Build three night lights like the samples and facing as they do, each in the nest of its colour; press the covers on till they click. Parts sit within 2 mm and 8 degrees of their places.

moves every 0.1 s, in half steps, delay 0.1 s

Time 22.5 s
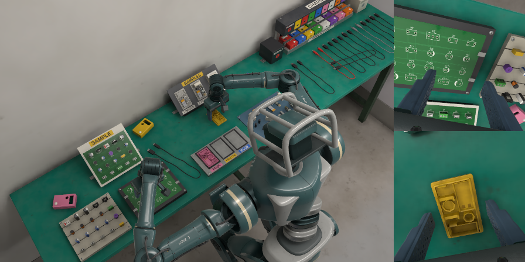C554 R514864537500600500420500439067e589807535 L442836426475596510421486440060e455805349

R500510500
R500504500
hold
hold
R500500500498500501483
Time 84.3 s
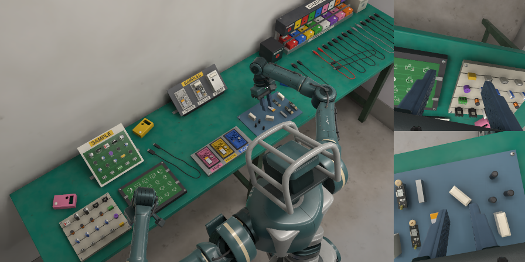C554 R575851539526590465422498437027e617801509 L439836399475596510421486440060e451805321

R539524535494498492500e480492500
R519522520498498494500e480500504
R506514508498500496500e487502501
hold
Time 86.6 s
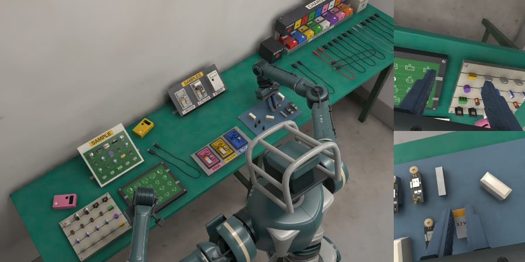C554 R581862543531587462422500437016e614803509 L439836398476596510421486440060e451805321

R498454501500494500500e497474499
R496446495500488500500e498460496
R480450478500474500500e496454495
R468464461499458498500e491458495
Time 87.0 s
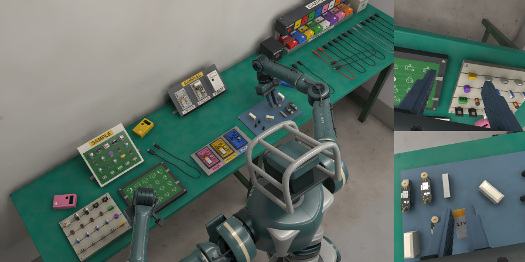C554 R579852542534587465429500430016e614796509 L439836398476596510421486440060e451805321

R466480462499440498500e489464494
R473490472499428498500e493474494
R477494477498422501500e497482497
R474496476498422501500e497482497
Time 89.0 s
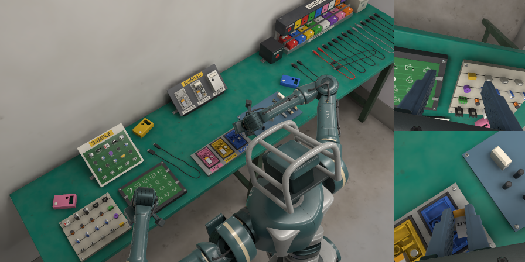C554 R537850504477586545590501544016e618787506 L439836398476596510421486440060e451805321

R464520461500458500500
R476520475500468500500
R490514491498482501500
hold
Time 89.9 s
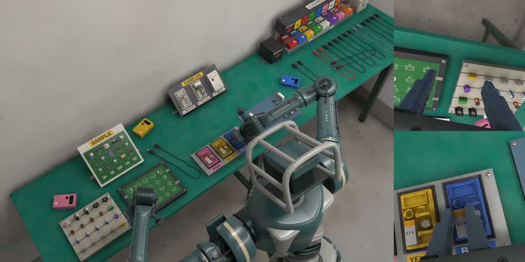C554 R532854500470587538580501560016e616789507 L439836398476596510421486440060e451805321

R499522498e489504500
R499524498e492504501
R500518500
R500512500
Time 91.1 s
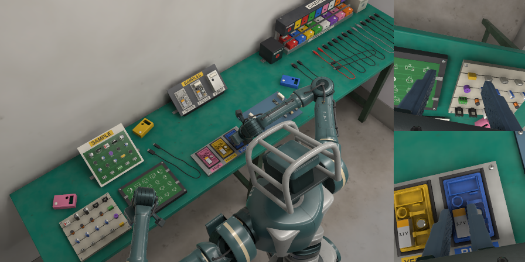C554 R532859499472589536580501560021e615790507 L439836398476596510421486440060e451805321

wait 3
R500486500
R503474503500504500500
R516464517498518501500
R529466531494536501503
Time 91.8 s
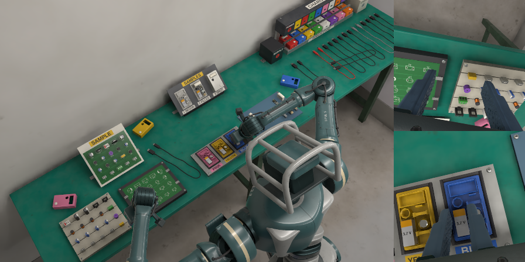C554 R534853502474589537585502553022e616788507 L439836398476596510421486440060e451805321

R540472542492548501500
R546484546492554501500
R545492544489564500500e514494496
R541494539487574501500
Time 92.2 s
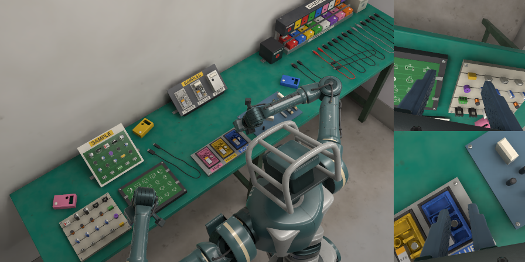C554 R543850511490592538599505513024e621787506 L439836398476596510421486440060e451805321

R539496535487576501500
R542498536487576501500
R546498541489578500500
R547498543489578500500e508500499
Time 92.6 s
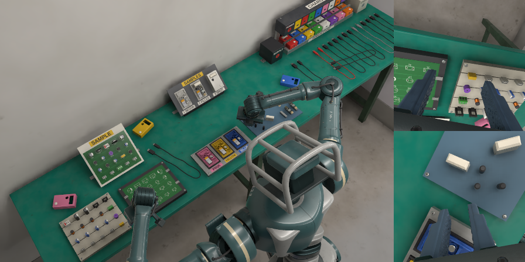C554 R551849518506595531593506465024e622788506 L439836398476596510421486440060e451805321

R548500545487578501500e510500498
R550500546487576501500
R552502550491576504500
R551502552497576508500
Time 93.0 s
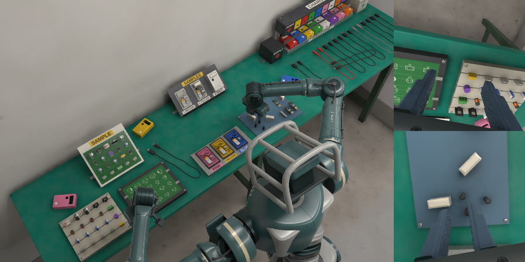C554 R561849527517597515560502420024e625789506 L439836398476596510421486440060e451805321

R548502551500578511500
R545502548501578513500e532510493
R540504548503576512500e527506493
R537504545504576514500e525508493
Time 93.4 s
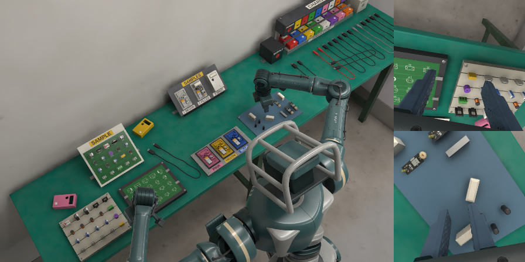C554 R571850538515599506508505400024e631791504 L439836398476596510421486440060e451805321

R535504541504576514500e524510494
R534504538503576512500e523506492
R528506536503578512500
R528508536503576512500
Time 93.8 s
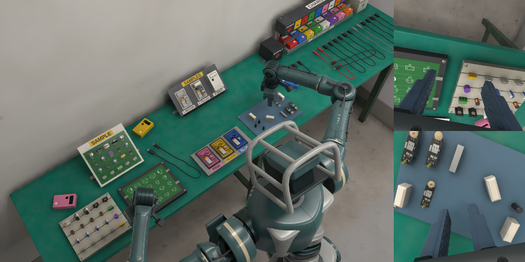C554 R578851546507600501454504411024e636793503 L439836398476596510421486440060e451805321

R536516543502562510500
R541522550501548508500
R533526540502536506500
R518524523502528506500
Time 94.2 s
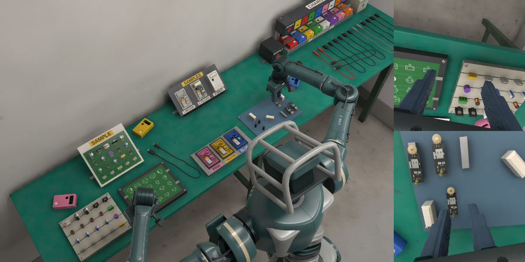C554 R585855555501600500424501435024e638796503 L439836399476596510421486440060e451805321

R506514508502516504500
hold
hold
R500500500
hold
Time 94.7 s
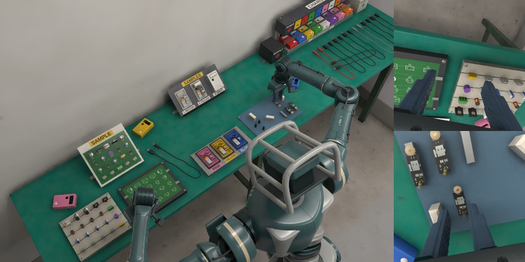C554 R586857556499600501419500441024e639797502 L439836398476596510421486440060e451805321

R499504498
R498512496
R500522496
R501530497
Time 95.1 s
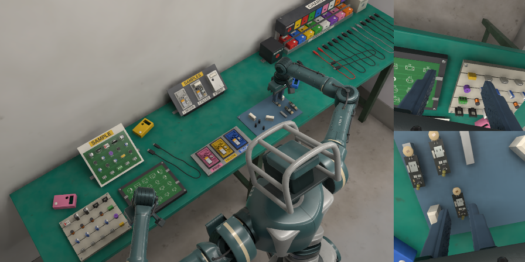C554 R586859556499600501420500441024e639798502 L439836398476596510421486440060e451805321

R502532499
R500526500
R500514500
hold
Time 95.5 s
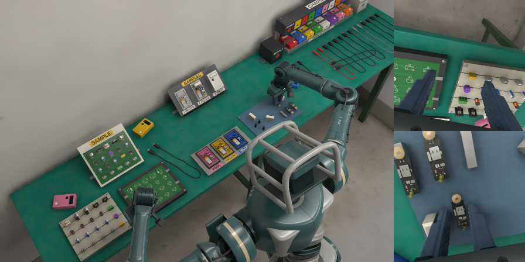C554 R586864556499600501420500441024e639800503 L439836398476596510421486440060e451805321

hold
hold
R500500500500500500486
hold
hold
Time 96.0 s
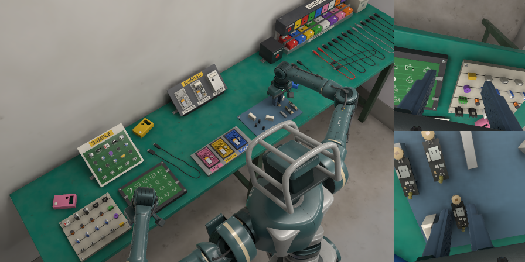C554 R586864556499600501420500441012e639800503 L439836398476596510421486440060e451805321

hold
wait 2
R500488500e496490502
R498472501e499484498
R497452499
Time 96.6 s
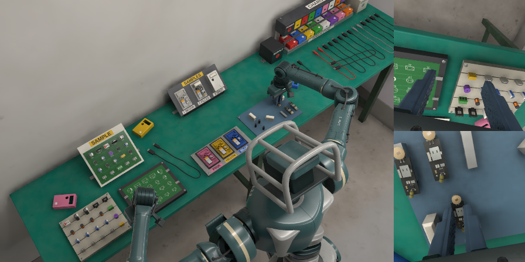C554 R586861556499600501420500441012e639798503 L439836398476596510421486440060e451805321

R492440492
R471444473
R448456450
R427470431e484478503
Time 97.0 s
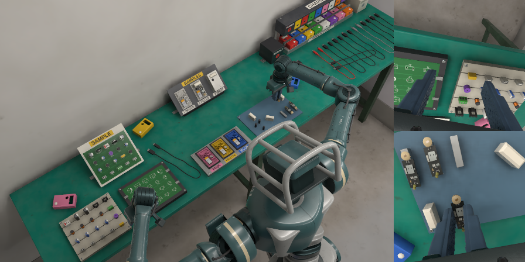C554 R578850548499600501420500441012e639795502 L439836398476596510421486440060e451805321

R418480420
R411486414
R410492413
R410496413e445478513
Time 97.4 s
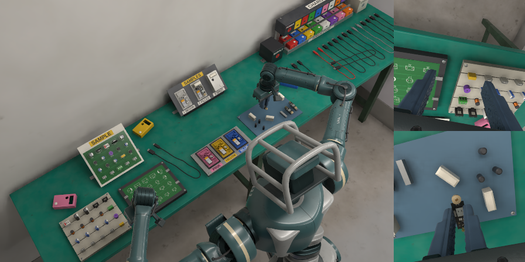C554 R562847533499600501420500441012e632791504 L439836398476596510421486440060e451805321

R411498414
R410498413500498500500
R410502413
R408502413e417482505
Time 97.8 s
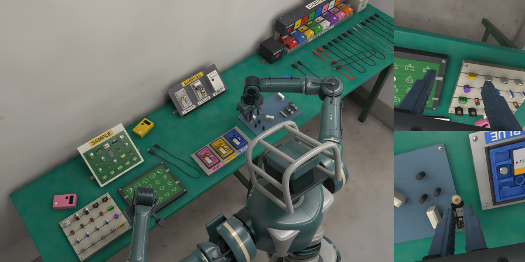C554 R541847512500600501420500440012e618787506 L439836398476596510421486440060e451805321

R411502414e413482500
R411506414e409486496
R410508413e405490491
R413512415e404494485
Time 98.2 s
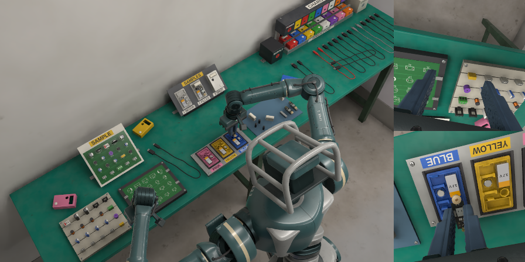C554 R522849494500600501420500440012e599784506 L439836398475596510421486440060e451805321

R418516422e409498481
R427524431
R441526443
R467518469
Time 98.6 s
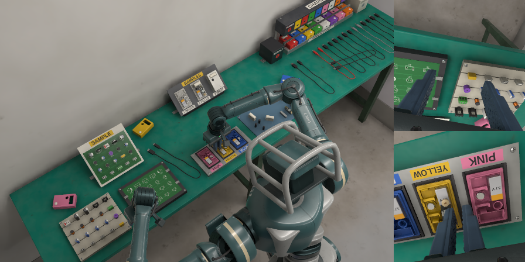C554 R509853480500600500420500440010e581785501 L439836398476596510421486440060e451805321

hold
hold
R506500508499504498512
R514500518497510497500
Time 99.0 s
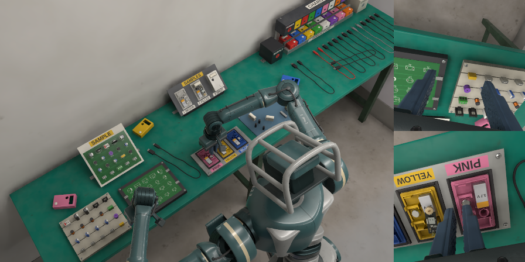C554 R509854481500600500419500441020e580785501 L439836398476596510421486440060e451805321

R527502536496518495500
R536502548494522496500
R531506541496518495500
R520508526497512497500
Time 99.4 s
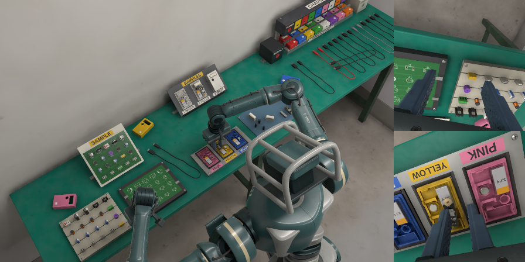C554 R515855489503600496412501452022e586787504 L439836399476596510421486440060e451805321

R509506511
hold
hold
hold
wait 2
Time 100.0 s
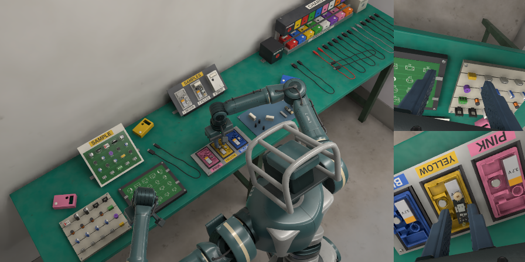C554 R516855490503600496411501454022e587788504 L439836398476596510421486440060e451805321

R497498499
hold
R499500498
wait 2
R501504502
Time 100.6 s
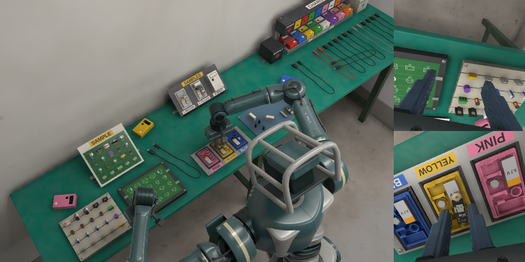C554 R515855490503600496411501454022e587788504 L439836398476596510421486440060e451805321

R501508502
R501514502
R500518500
R500514500
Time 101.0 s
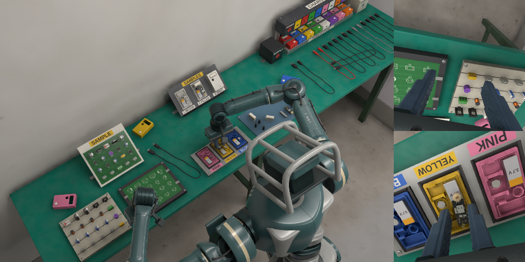C554 R516857490503600495411501454022e587789504 L439836398476596510421486440060e451805321

hold
hold
R500500500500500500488
hold
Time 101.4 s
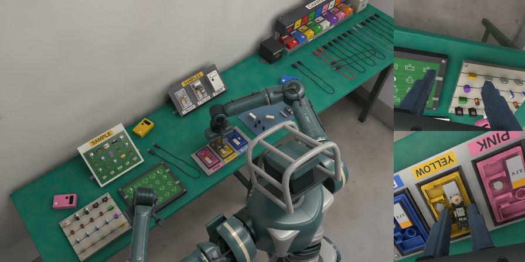C554 R516858490503600496411501454018e587789504 L439836398476596510421486440060e451805321

hold
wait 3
R500488500
R503478501
R515478500503490503500e520482500
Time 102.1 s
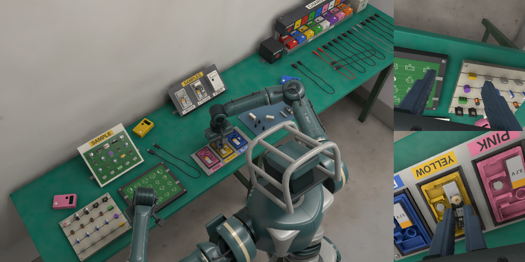C554 R516856490503600496411501454012e587788504 L439836398476596510421486440060e451805321

R530490498505478507500e535484505
R534502498505476507500
R528510499504480505500
R514510498
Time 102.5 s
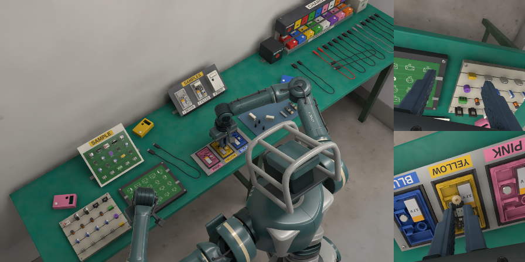C554 R522856490499600500419499441012e594787506 L439836398476596510421486440060e451805321

R504504498500496500500
hold
R500500500
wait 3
R501502502
hold
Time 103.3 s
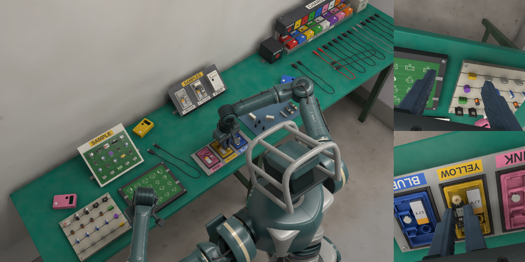C554 R522856490499600500420499440012e595787506 L439836398476596510421486440060e451805321

hold
hold
R500502500501500502500
R500506500
R502508499
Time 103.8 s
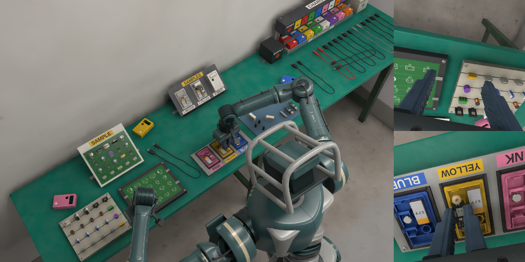C554 R522857490499600500420499440012e595787506 L439836398476596510421486440060e451805321

R500508500
R500506500
hold
hold
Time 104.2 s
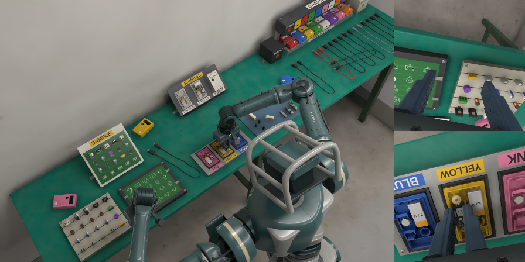C554 R522858490499600500420499440012e595788506 L439836398476596510421486440060e451805321

hold
R500498500498500501506
hold
R500500500
hold
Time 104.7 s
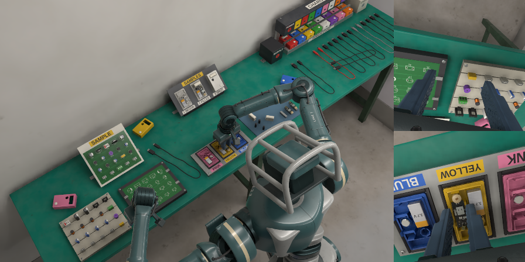C554 R522858490498600499420498440018e595788506 L439836398476596510421486440060e451805321

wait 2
R500488500
R503474503500500500505
R522464516
R547464532
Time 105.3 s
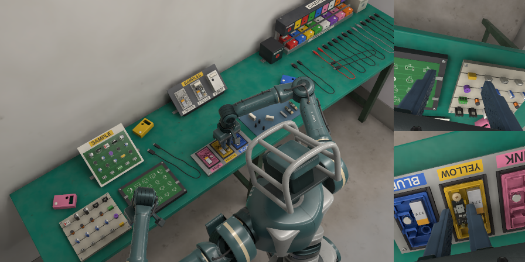C554 R524854491498600499420498440023e598786506 L439836398476596510421486440060e451805321

R572470550
R590478562500502500500e598498499
R598488566e604504494
R601492568e602510489
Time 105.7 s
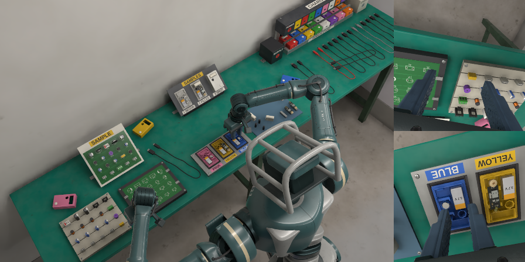C554 R541849503498600499420498441023e617786506 L439836398476596510421486440060e451805321

R602496569
R602500569
R602502569501500497500
R602502569
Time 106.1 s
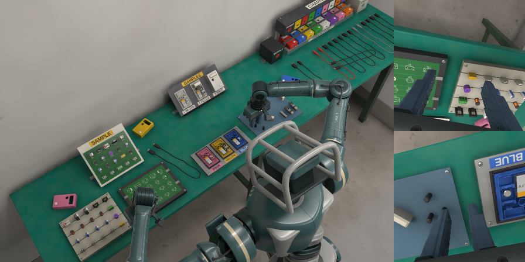C554 R560848516498600500420498441023e637791502 L439836398476596510421486440060e451805321

R602504569
R600508570e561518469
R597514567
R592518563
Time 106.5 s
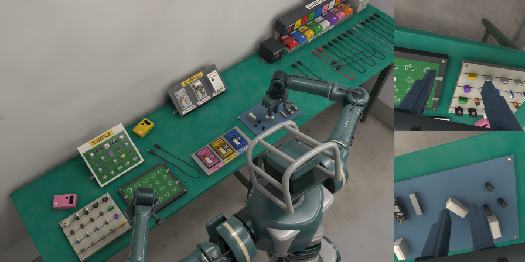C554 R581850530498600500420499441023e650796496 L439836398476596510421486440060e451806321

R582528554499502498500
R567534545
R541534530
R520528515502500499500
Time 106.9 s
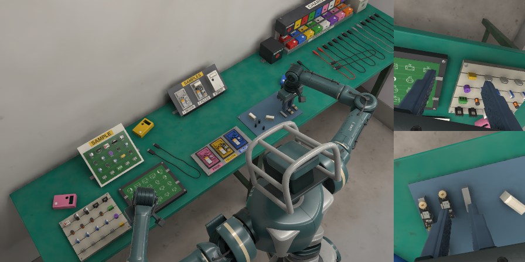C554 R597855541499600499419499441023e655801493 L439836398476596510421486440060e451806322

R506516504
hold
hold
R498500501
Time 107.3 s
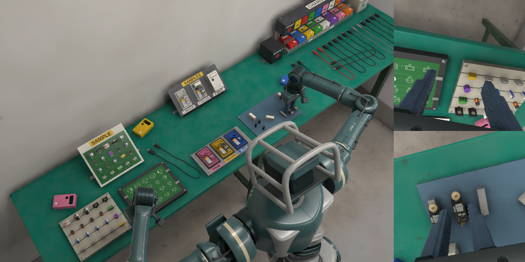C554 R598858542499600500419499441023e656801493 L439836398476596510421486440060e451806322

hold
R501504502
R503508501
R503512501
